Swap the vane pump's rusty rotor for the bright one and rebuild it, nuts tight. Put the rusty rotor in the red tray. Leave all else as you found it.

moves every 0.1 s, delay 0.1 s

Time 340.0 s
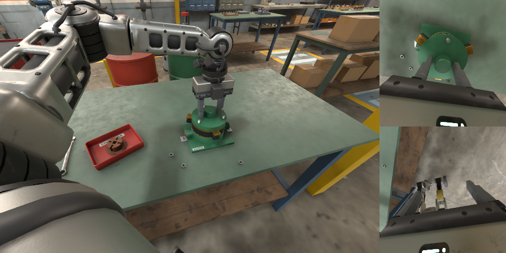C542 R587553260500600500582500443110e619510197 L517579350500600500597500525052e447517335 E534543

L499491500
L499483500
L499478499
L497479495500501500472
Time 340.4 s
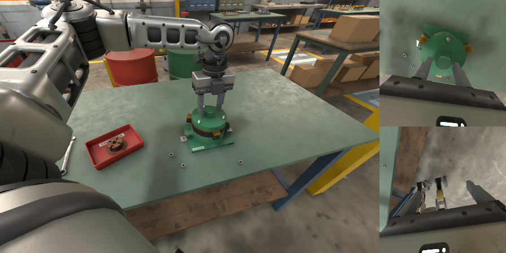C542 R587553260500600500582500443110e619510197 L517574350500600500597500525052e446515335 E534543

L491487486500504500500
L485496476500507500500
L478503465500509500500e474498494
L475508459500511500500
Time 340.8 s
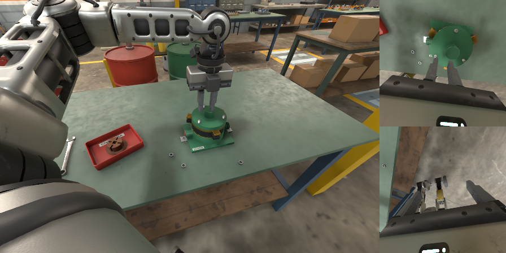C542 R587553260500600500582500443110e619510197 L512569342500600500599500517024e441513333 E534543

L475515459500511500500
L477524463500510500500
L481534469499508500500
L485541475499507500500
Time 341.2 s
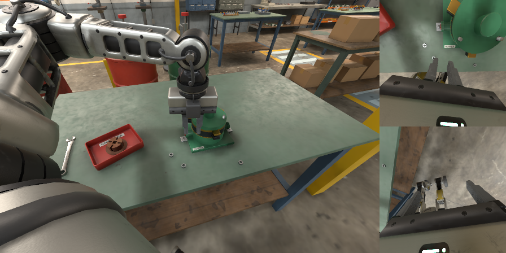C542 R587553260500600500582500443110e619510197 L501578325501600501600499501024e430516331 E534543

L487543479500506500500
L489539483500504500500
L494529490499503500500e501508501
L498519496
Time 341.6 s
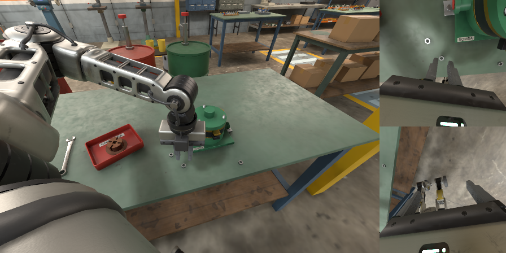C542 R587553260500600500582500443110e619510197 L496595316500600500600500494024e427523331 E534543

L500509499
L500502500
hold
hold
L500505500501501500500
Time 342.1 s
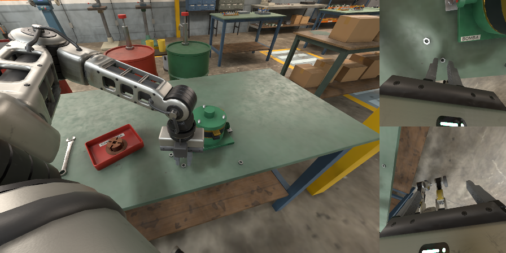C542 R587553260500600500582500443110e619510197 L495599316500600500600500493024e427524331 E534543

L499510500501502501500
L499511500500502501500
L500509500
L500505500
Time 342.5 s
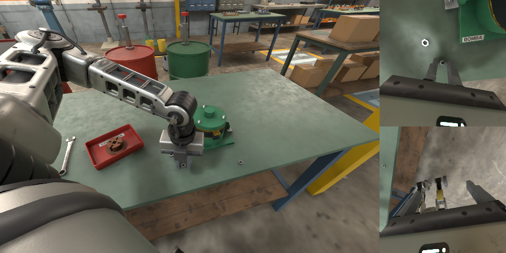C542 R587553260500600500582500443110e619510197 L495603316500600500600500491024e428526332 E534543

L500502500
hold
hold
L500500500500500500476
hold
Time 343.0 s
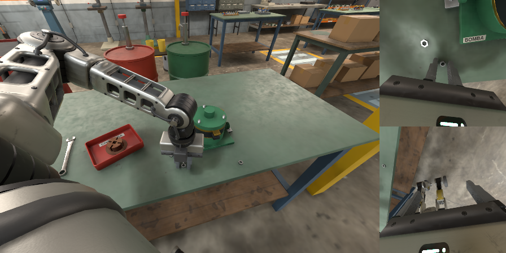C542 R587553260500600500582500443110e619510197 L495604316500600500600500490024e429526332 E534543

hold
hold
L500498500
L500492500
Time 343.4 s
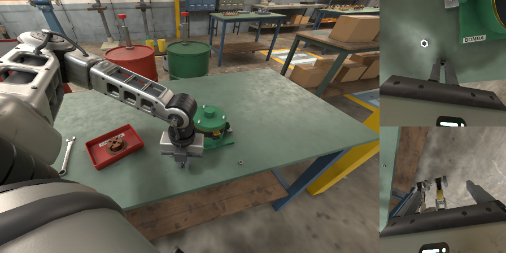C542 R587553260500600500582500443110e619510197 L495604316500600500600501490012e429526332 E534543

L500484501
L502473504500498500500
L505464509500495500500
L509460518500491500500
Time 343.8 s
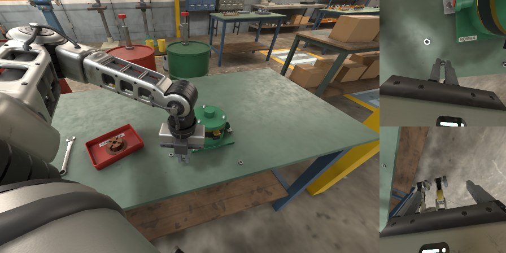C542 R587553260500600500582500443110e619510197 L496594317500600500600500493012e427524331 E534543

L512459524500488500500e505481499
L514462527500486500500
L515466529500485500500
L515475531500484500500
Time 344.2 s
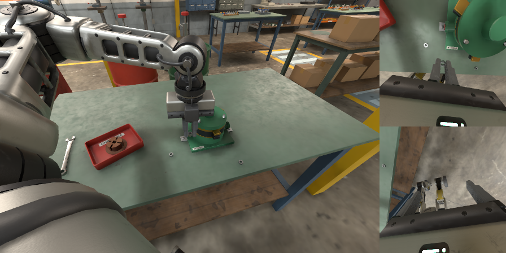C542 R587552260500600500582500443110e619510197 L501576328500600500599500512012e429516331 E534543

L515484531500484500500
L512493526501487500500
L509500519501491500500
L505508510500495500500
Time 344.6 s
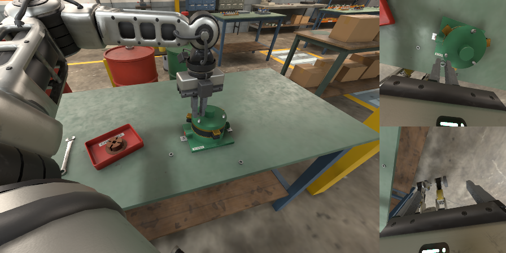C542 R587552260500600500582500443110e619509197 L507570340500600500594500533012e435513332 E534543

L502513503500498500500
L500510501
hold
hold
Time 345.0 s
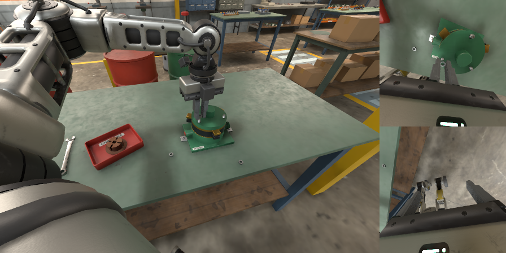C542 R587552260500600500582500443110e619509197 L508574342500600500593500536012e437515333 E534543

hold
L499503500
L498506500500500499500
L498507500
L499506500
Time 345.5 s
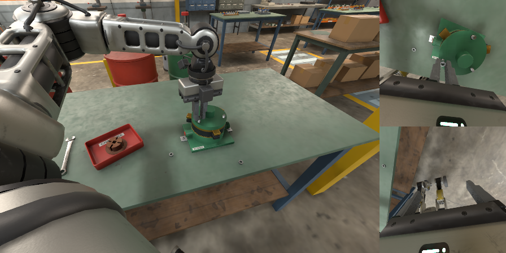C542 R587552260500600500582500443110e619509197 L508576342500600500593499536012e436515333 E534543

L500505500
L500507500
hold
hold
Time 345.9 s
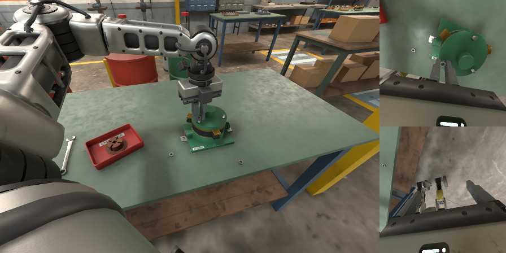C542 R587552260500600500582500443110e619510197 L508577342501600501593499536012e436516333 E534543

L500503499
L500500500
L500499500
hold
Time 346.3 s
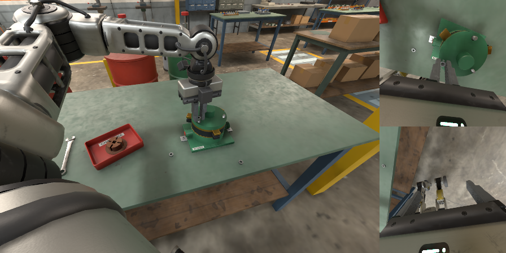C542 R587552260500600500582500443110e619509197 L507577342500600500593499536012e436516333 E534543

L500501500
L500503500
L500504500
L500506500
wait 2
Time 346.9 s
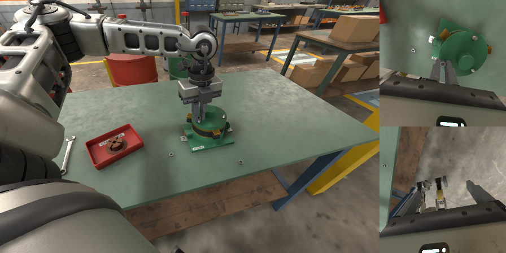C542 R587552260500600500582500443110e619510197 L508577342501600501593499536012e436516333 E534543

L500503500
L500500500
L500499499
hold
L501500499
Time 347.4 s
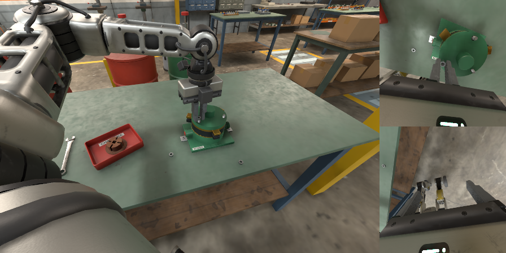C543 R587552260500600500582500443110e619509197 L507577342500600500593500536012e436516333 E534543

L501503499
L500505500
L499505500e501498500
L499503500
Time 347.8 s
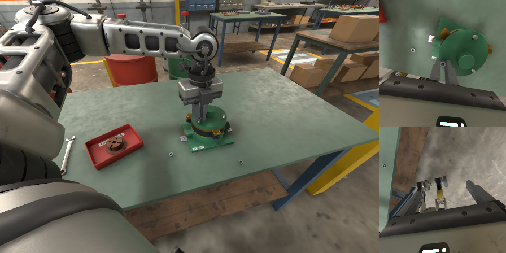C542 R587552260500600500582500443110e619509197 L508578342501600500593499536012e436516333 E534543

hold
hold
hold
L499501499500504501500
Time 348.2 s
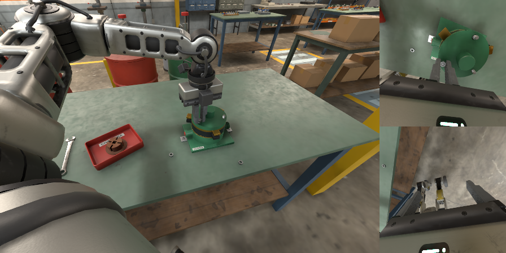C542 R587552260500600500582500443110e619510197 L508578342501600500593499536012e436516333 E534543

L499501499500524501500
L499501499500545501500
L499501499500555501500
L499501499500557500500e499502500
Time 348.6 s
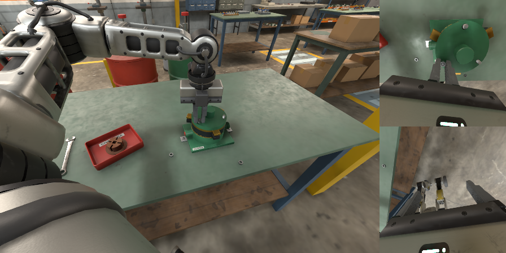C542 R587552260500600500582500443110e619510197 L508578342500600501600500491012e436517333 E534543

L499501499500557500500
L499501499500557501500
L499501499500558501500
L499501499500558501500e499500500
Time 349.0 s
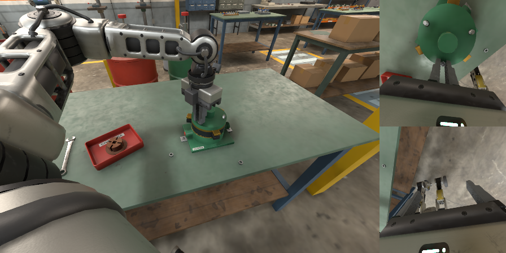C542 R587552260500600500582500443110e619510197 L508578342501600501558500419012e436518333 E534543

L499501499500557501500
L499501499500557501500
L499501499500557501500
L499501499500558501500
